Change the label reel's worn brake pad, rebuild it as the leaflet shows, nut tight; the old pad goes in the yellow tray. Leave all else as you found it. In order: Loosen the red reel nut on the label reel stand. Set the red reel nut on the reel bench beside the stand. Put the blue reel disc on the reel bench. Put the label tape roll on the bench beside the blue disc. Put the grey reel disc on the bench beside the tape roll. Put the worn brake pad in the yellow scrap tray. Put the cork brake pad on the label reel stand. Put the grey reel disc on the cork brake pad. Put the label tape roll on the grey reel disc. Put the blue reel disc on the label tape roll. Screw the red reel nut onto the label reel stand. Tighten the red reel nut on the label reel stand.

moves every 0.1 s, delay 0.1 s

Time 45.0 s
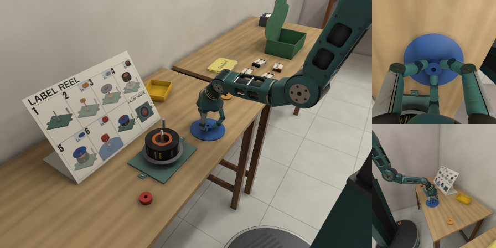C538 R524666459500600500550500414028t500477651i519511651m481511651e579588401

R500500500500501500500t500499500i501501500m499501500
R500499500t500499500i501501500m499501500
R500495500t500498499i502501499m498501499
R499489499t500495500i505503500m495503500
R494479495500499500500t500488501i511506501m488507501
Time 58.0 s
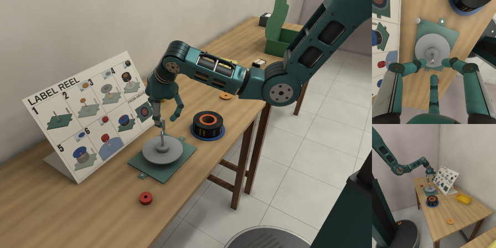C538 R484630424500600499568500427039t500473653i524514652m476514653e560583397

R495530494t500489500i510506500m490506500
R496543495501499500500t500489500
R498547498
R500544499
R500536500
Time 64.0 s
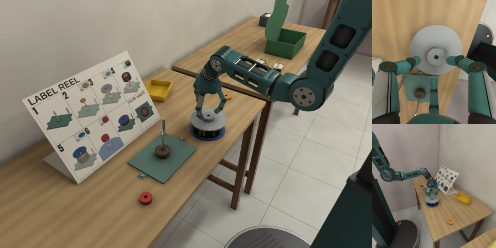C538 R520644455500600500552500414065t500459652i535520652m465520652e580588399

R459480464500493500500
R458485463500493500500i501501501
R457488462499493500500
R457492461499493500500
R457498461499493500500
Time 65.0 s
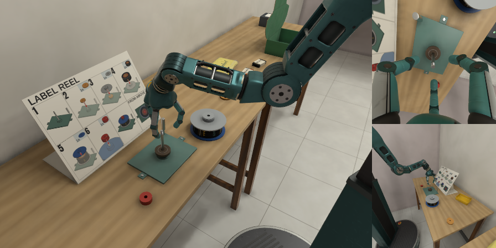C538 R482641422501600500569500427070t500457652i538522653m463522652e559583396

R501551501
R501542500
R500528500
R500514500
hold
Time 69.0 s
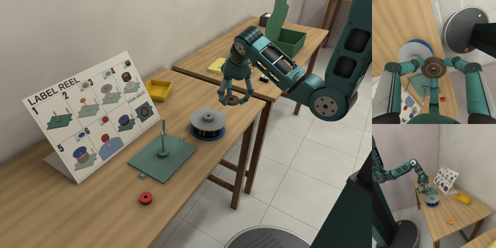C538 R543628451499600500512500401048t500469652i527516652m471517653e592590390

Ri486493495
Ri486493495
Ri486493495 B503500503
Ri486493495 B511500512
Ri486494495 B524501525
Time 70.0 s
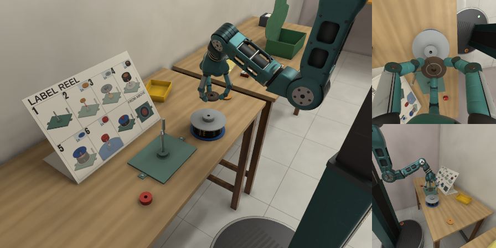C538 R522628457500600500526500403048t500469652i528516652m471517653e578590404

Ri486494495 B568505571
Ri486494495 B566504569
Ri486494495 B562504564
Ri486494495 B555503556
Ri486494495 B545503548
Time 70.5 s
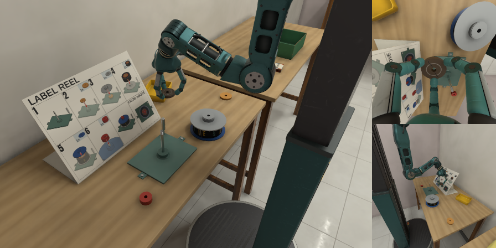C538 R482628462500600500549500413048t500469652i528516652m471517653e550590424

Ri486494495 B534502535
Ri486494495 B522501521
Ri486494495
R503499500i486494495
R503499500i486494495
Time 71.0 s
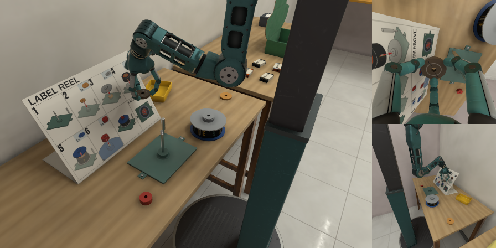C538 R463629461501600500558500419048t500469652i528516652m471517653e535590431

R502499500i486494495
Ri486494495
Ri486494495
Ri486494495
Ri486494495
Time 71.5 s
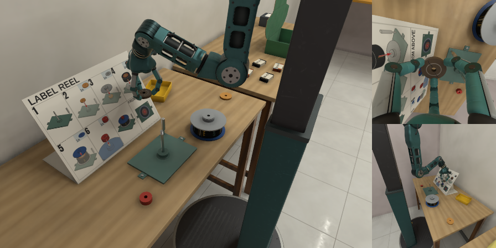C538 R464628461500600500558500419048t500469652i528516652m471517653e536590430

Ri486494495
Ri486494495
Ri486494495
R500496507500502500500i486495495
R502490517500504500500i486495495
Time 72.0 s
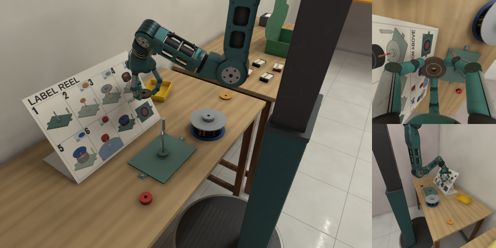C538 R464628461500600500558500419048t500469652i528516652m471517653e536590430

R505485532500508500500i486495495
R507484545500512500500i486495495
R508487554500514500500i486495496
R508491557500515500500i486495496
R508496558501515499500i486495496
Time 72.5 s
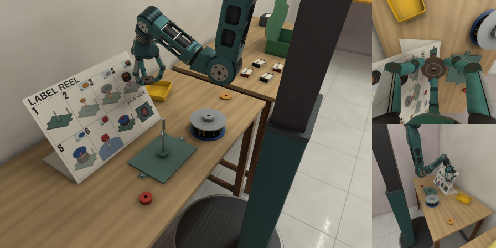C538 R467622478500600500545500411048t500469652i527516652m471517653e529589434

R508500558501516499500i485495495
R508506557501515500500i485495495
R508512555501515500500i485495495
R508520552501514500500i485495495
R507528548501513500500i485495495
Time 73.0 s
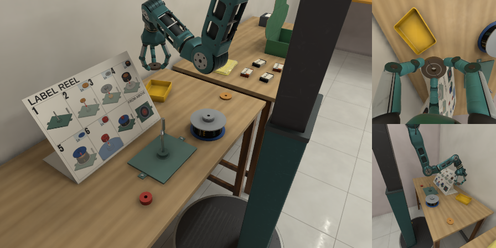C538 R471623507500600499519499402048t500469652i528516652m471517653e520587447

R506538541501511500500i485495495
R504546532501508500500i485495495
R503550521502505500500i485495495
R502550512502503500500i485495495
R500539504i485495495
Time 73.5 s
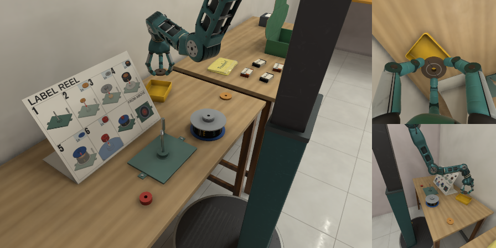C538 R475643527500600499502499400048t500469652i528516652m471517653e515583457

R499524500i485495495
R499511499i485495495
Ri485495495
Ri485495495
Ri485495495
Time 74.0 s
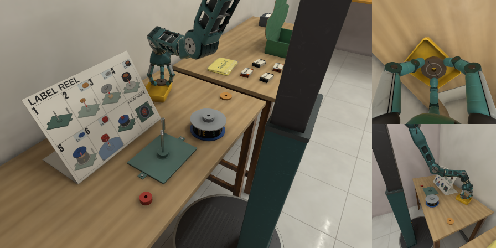C538 R475654528500600500501500400048t500469652i528516652m471517653e514582459

R499500500i485495495
R494500499500498500500i485495495
R485501497500493500500i485495495
R480501495500490500500i485495495
R479501494499489500500i485495495
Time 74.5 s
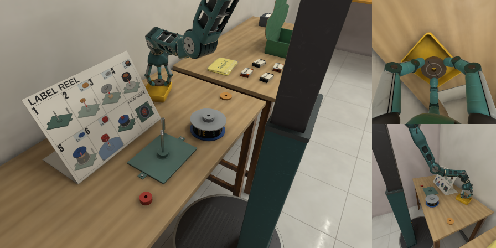C538 R471655527500600501507501400048t500469652i528516652m471517653e513581459

R485500496500492500500i485495495
Ri485495495
R499500500i485495495
Ri485495495
Ri485495495
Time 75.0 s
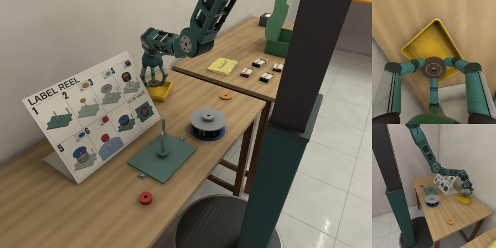C538 R466655526500600500516500401048t500469652i528516652m471517653e510580460

R500509500499500501500i485495495
R500523500499499501500i485496495
R501529500i485496495
R500526500i485496495
R500516500t500509497i485496495
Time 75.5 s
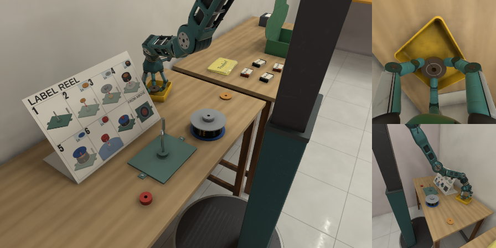C538 R466663526500600499517499401048t500469652i528516652m471517653e509579462

R500507500i485496495m516491493
Ri485496495
Ri485496495
Ri486496496m515492494
Rt500504499i493498498m507496498
Rt500499500i500500501m500500501
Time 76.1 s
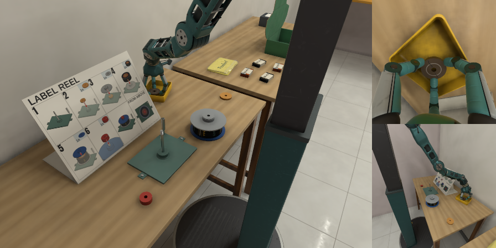C538 R466666526499600500517500401048t500468652i528516652m471517652e507577465

R500499500500501500500i501501500m499500500
Rt500498500i501501500m499501500
R500491500t500498500i502501499m499501499
R500480499t500497500i503502500m498501500
R507473499500501499500t500495500i505503500m496503500
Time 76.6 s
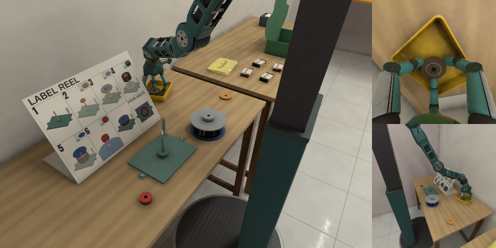C538 R466664526499600500516500401053t500466652i530517652m469518652e508578464

R516475498500503499500t500495500
R531481497500506500500
R546487496500509500500
R556493495499511500500
R559497494499511500500
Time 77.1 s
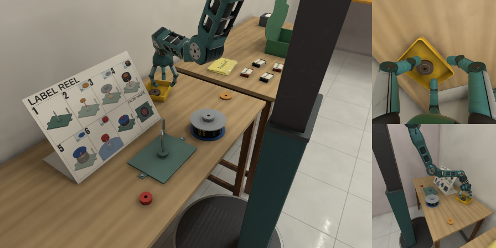C538 R480654524500600500506500400063t500460652i534520652m465520653e518584455

R559500494500511499500
R559501495500511499500
R558503495500511499500
R558504495500511499500
R558505494500511499500
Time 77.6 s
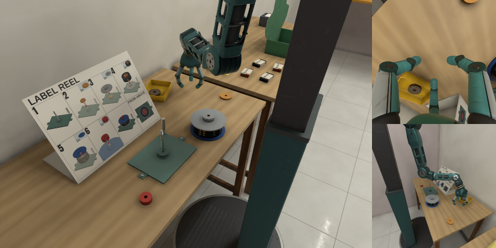C538 R510654522499600500487500401063t500460652i534520652m465520653e531588444

R558506495500511499500
R558508495500511499500
R557509495500511499500
R550511495500510499500
R539512496500507499500
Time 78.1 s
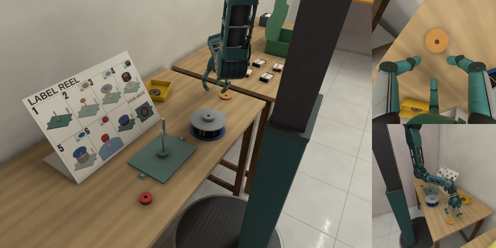C538 R540658519499600499468499405063t500460652i534520652m465520653e536589437

R524512498500504499500
R511511499
R502508500
hold
hold
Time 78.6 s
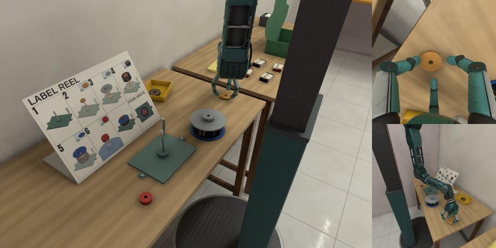C538 R549663518500600499463499407063t500460652i534520652m465520653e537589438

hold
R501504504t500497500i503502500m497501500
R502509507500501500500
R502513507
R501513503
R500509500
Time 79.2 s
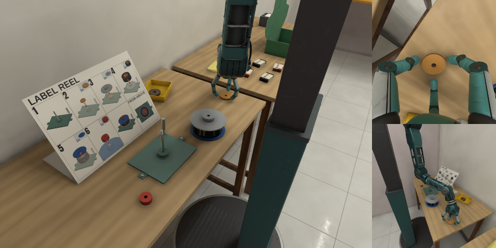C538 R549667520500600499462499408069t500457652i537521652m463521653e537589442

hold
hold
Rt500502500i498499500m502499500
Rt500508500i493496500m507496500
Rt500511500i490494500m510494500
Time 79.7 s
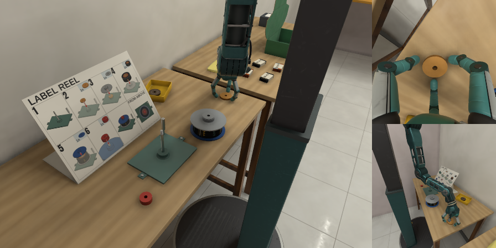C538 R549668520500600500462500408069t500458652i537521652m463521652e537589442

Rt500511500i490494500m510494500
Rt500511500i490494500m510494500
Rt500506500i496498500m504498500
Rt500503498i495497498m505497498
Rt500506497i490494496m510495496
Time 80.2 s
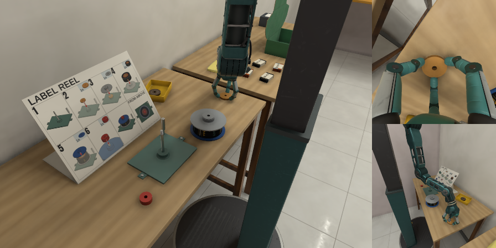C538 R549667520500600500462500408050t500469653i530517653m470517653e537589442

R500502499t500509496i487493495m513493495
R500498499
R499494498500499500500
R493487492500496500500
R484482484500492500500
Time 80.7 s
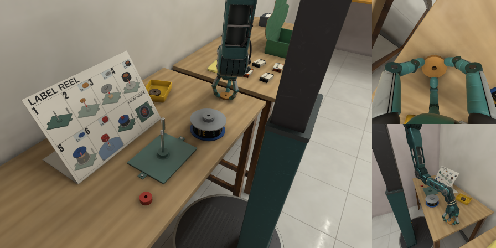C538 R549667520500600500462500407049t500469652i529517652m471517652e537589441

R474479473500487500500
R466479464500483500500
R463480459500481500500
R462481458500480500500
R462482459500480501500
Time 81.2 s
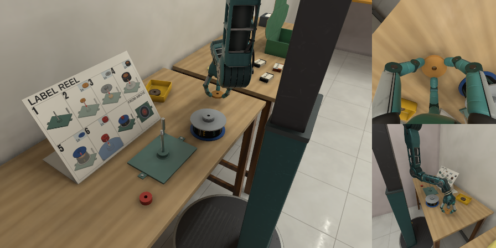C538 R536657506501600500485500401049t500469652i529517652m471517652e537589423

R461483458500480501500
R462484458500480501500
R471489468499485501500
R486495484
R496499496499498501500
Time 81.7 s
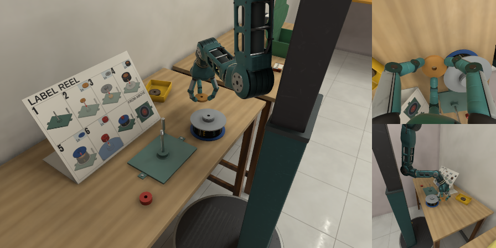C538 R517648485501600501519501402049t500469652i529517652m471517652e547586407

R499501500
hold
R498499502500501500500
R491492506500504500500
R481485510500507500500
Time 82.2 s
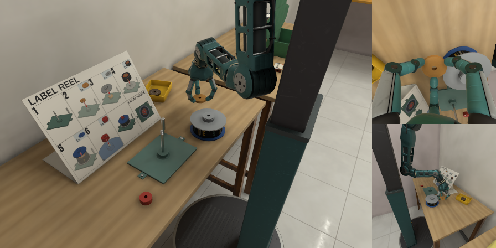C538 R516648485500600500519500402049t500469652i529517652m471517652e546586407

R467479511500507500500
R456477506
R450477494500496500500
R450479483499489500500
R455482473499484500500
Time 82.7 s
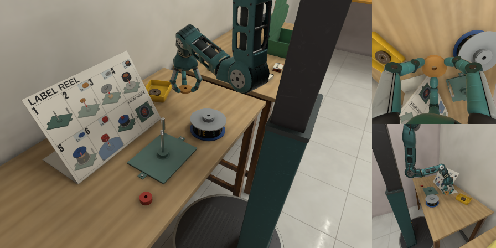C538 R499638487500600501514501401049t500469652i529517652m471517652e545589420

R461486468499482501500
R467490464499480501500
R470492463499480500500
R473493461499480500500
R476495459499480501500
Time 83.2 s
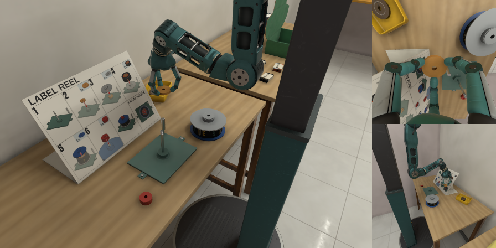C538 R479631471500600501543500410049t500469652i529517652m471517652e544589426

R479497457499479501500
R482498458499480500500
R487498465499484500500
R492499473499488500500
R496500485499493501500
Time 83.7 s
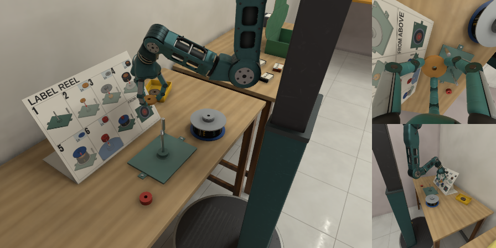C538 R469629451500600501570500429049t500469652i529517652m471517652e544589429

hold
hold
hold
B498500497
B492500489
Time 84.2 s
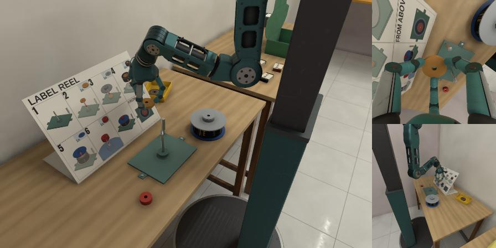C538 R468629447499600500575500433049t500469652i529517652m471517652e545589430

B483500477
B473501466
Ri489492496m511493496 B464501457
Ri489492496 B457501449
R503499499i489492496 B451502440
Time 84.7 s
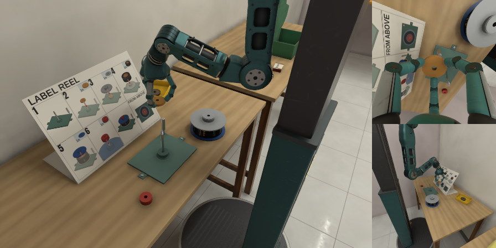C538 R479629451500600500567500426049t500469652i529517652m471517652e554589425

Ri489492496 B446503430
Ri489492496 B443503424
Ri489492496 B441503422
Ri489492496 B442503421
Ri489492496m511493497 B443503421
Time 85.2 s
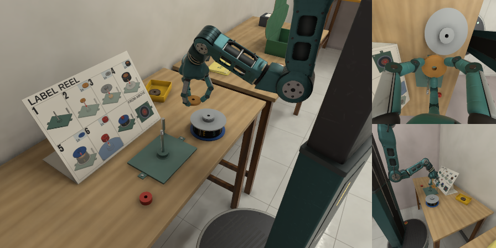C538 R516629451499600500543500410049t500469652i529517652m471517652e582589403

Ri489492496m511493497 B447503425
Ri489492496m511493496 B451503433
R498501501500500499500i489492496m511493496 B457502441
Ri489492496m511493496 B465501452
Ri489492496m510493496 B474501463
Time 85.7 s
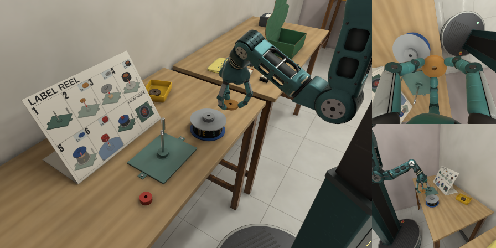C538 R543629444499600500522500402049t500469652i529517652m471517652e595589386

Ri489492496m510493496 B483500474
R498501502i489492496m510493496 B493500488
Ri489492496m510493496
R498501502i489492496m510493496
Ri489492496m510493496
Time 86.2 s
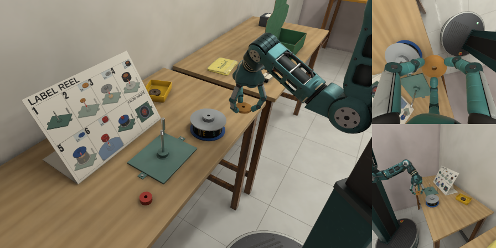C538 R551629441500600500515500401049t500469652i529517652m471517652e598589379

Ri489492496m510493496
Ri489492496m510493497
Ri489492496m510493497
Ri489492496m510493497
Ri490492496m511493496
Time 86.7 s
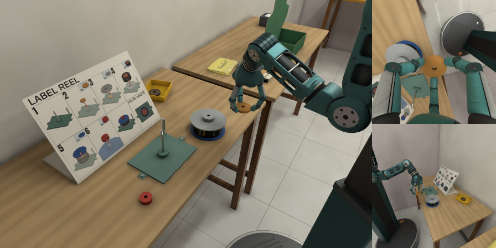C538 R551629441500600500514500401049t500469652i529517652m471517652e598589379

Ri490492496m511493496
Ri490492496m511493496
R500501499i490492496m510493496
R500506500i490491496m510493496e500506500
R500511500i490491496m510493496e500511500
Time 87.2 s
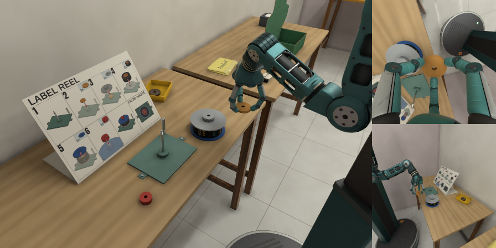C538 R551630441500600500514500401049t500469652i529517652m471517652e598590379

R500510500i490491496m510493496e500512500
Ri490491496m510493497
Ri490491496m510493497
R500500500i490491496m510493497
Ri490491496m510492496
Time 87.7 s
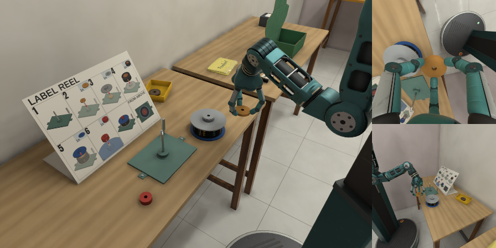C538 R551633441500600500514500401049t500469652i529516652m471517652e598593379

Ri490491496m510492496
R496500499500499500500i490491496m510492496
R484499496500496500500i490491496m510492496
R470499492500493500500i490491496m510492496
R456498487500490500500i490491496m510492496
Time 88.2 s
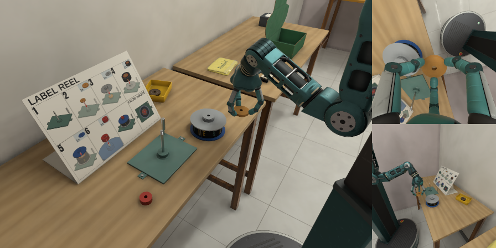C538 R547633440500600500518500402049t500469652i529516652m471517652e597593381

R448498485500488500500i490491496m510492497
R444497484500486500500i490491496m510492497
R443497484499486500500i490491496m510492497
R444497483499486501500i490491496m510492496
R444497484499487501500i490491496m510492496
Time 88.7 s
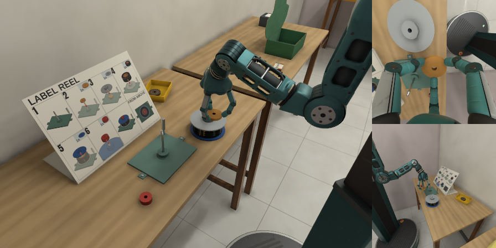C538 R520631433501600500539500408049t500469652i529516652m471517652e582592390

R444498484500487501500i490491496m510492496
R444499484500487501500i490491496m510492496
R445500483500486501500i490491496m510492496
R448501485500487501500i490491496m510492496
R459505488500490501500i490491496m510492496
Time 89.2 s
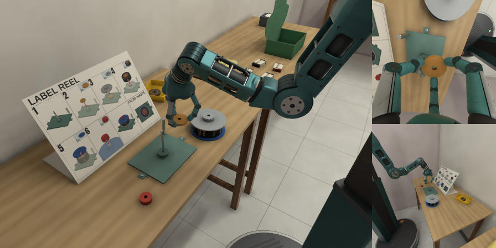C538 R494631425501600500558500419049t500469652i529516652m471517652e565589393

R472508492499493501500i490491496m510492496
R487510496i490491496m510492496
R497508500500499501500i490491496m510492496
R501506501i490491496m510492496
Ri490491496m510492496
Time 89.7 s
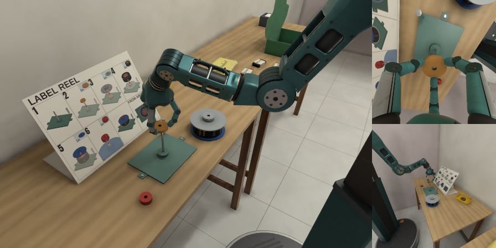C538 R481635421500600500567500426049t500469652i529517652m471517652e556585393

Ri490491496m510492496
Ri490491496m510492496
Ri490491496m510492496
Ri490491496m510492496
Ri490491496m510492496
Ri490491496m510492496
R501501501i490491496m510492496
R504502503i490491496m510492496
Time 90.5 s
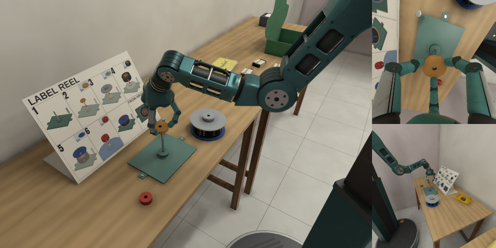C538 R481635421500600500567500426049t500469652i529517652m471517652e557585393

R507503505i490491496m510492496
Ri490491496m510492496
Ri490491496m510492496
R500500500i490491496m510492496
Ri490491496m510492496
R500501500i490491496m510492496
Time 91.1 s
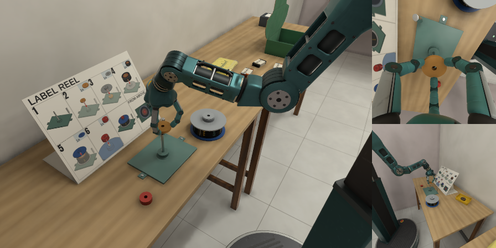C538 R483636423500600500567500425049t500469652i529517652m471517652e558586394

R500502500i490491496m510492496
R500503500i491491496m510492496
R500504500i491491496m510492496
R500505500i491491496m510492496
R500506500t500510497i491491497m510492497
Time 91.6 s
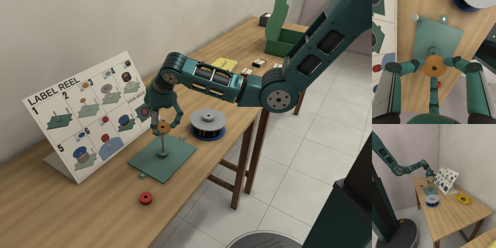C538 R483637423500600500567500426049t500469652i529517652m471517652e558586394

R501506500i490490497m509492497
R500500500i490490497m509492497
Ri490490497m509492497
Ri491490496m509492497
Ri490490496m510492497
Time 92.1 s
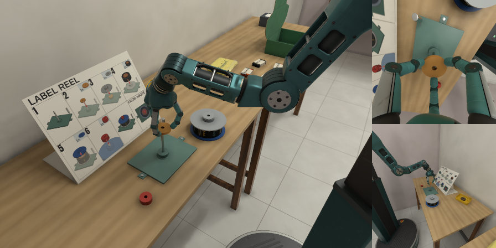C538 R483638423500600500567500425049t500469652i529517652m471517652e558586394

Ri490490496m510492497
Ri490490496m509492497
Ri491490496m510492497
R501500500i491490496m510492497
Ri491490496m510492496
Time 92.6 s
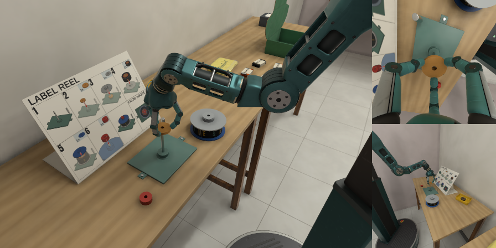C538 R483638423500600500567500426049t500469652i529516652m471517652e558586394

R501501499i491490496m510492496
R500504500i491490496m510492496
R500506500i491490496m509492497
R501507500i491490496m509492497
R500500500i491490496m509492497
